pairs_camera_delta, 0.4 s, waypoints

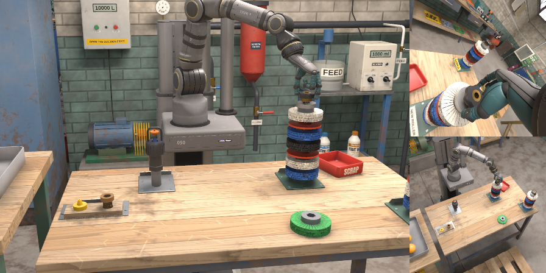R 298 -125 1315, -1 95 30, 62 25 -74, 38, tips 13 4 104, 13 74 106, 5 36 62. Base. Camera 559, 0 -95 -30

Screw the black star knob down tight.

position x=+2 y=-2 z=-2 rotation rx=-0.1 ry=-52.6 rz=-17.4 grip=+1 thumb thumb_x=+0 thumb_y=+0 thumb_z=+0 index index_x=+0 index_y=+0 index_z=+0 middle middle_x=+0 middle_y=+0 middle_z=+1 | base forward=+0 left=+0 turn_left=+0.0
